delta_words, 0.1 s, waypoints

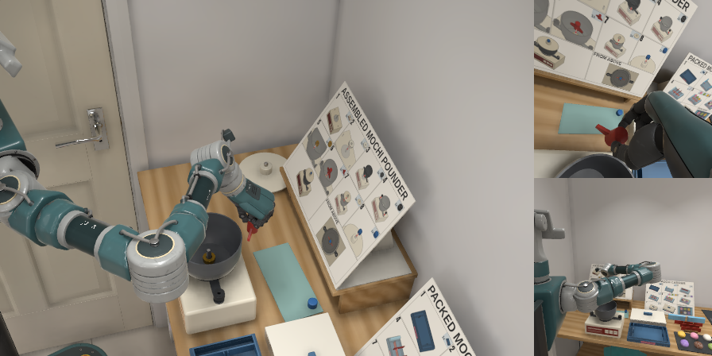R 2 1205 1053, -10 99 9, 99 11 -10, 9, tips 15 30 124, 16 64 125, 6 45 63, -10 42 56, -22 42 51. Base. Camera 1449, 2 71 70, 100 -3 0

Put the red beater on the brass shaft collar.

R left 60 near 10 ccw 18 close 9t502519494i502481493m500500500r500500500l500500500 B500500500
